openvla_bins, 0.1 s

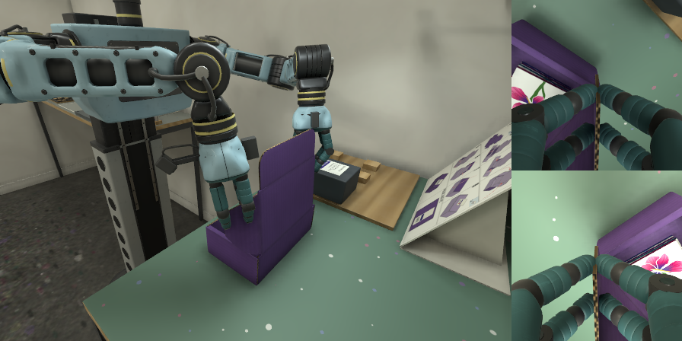R -32 74 415, 16 90 40, -24 -36 90, 0, tips 18 -7 130, 19 6 131, -19 7 131, -19 -6 131. L 129 -14 595, 6 96 29, 100 -5 -5, 0, tips 18 7 130, 19 -6 131, -19 -7 131, -19 6 130. Base. Camera 416, 3 -89 -45

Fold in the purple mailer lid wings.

126 127 133 126 155 131 0 128 128 128 128 128 128 128 128 128 128 128 128 123 129 130 120 105 114 0 128 128 128 128 128 128 128 128 128 128 128 128 128 128 128
